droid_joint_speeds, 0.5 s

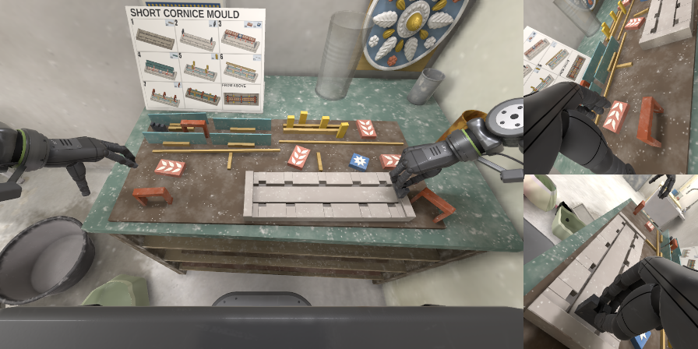R joints 105 85 -116 108 126 -66 -79, 388 -327 823, 0 3 -100, 1 100 3, 6, tips 13 28 104, 20 47 106, 5 47 105, -9 36 47, -18 35 43. L joints 90 100 -90 132 100 -54 -16, 368 312 880, 0 0 -100, -71 70 0, 81, tips 13 10 103, 18 -89 104, 3 -90 105, -11 -90 102, -24 -88 86. Torso joints 596. Base. Head 0 56. Camera 123 0 1254, 56 0 -83, 0 -100 0

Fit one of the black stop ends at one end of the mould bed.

[-0.10, -0.02, -0.03, -0.08, 0.12, 0.07, -0.18, 1.00, 0.000, 0.000, 0.000, 0.000, 0.000, 0.000, 0.000, 0.000, 0.000, 0.000, 0.000, 0.000, 0.000, 0.000, 0.000, 0.00, 0.00, 0.00, 0.00, 0.00, 0.00, 0.00, 0.00, 0.000, 0.000, 0.000, 0.000, 0.000, 0.000, 0.000, 0.000, 0.000, 0.000, 0.000, 0.000, 0.000, 0.000, 0.000, 0.000, 0.000, 0.000, 0.000, 0.00, 0.00]
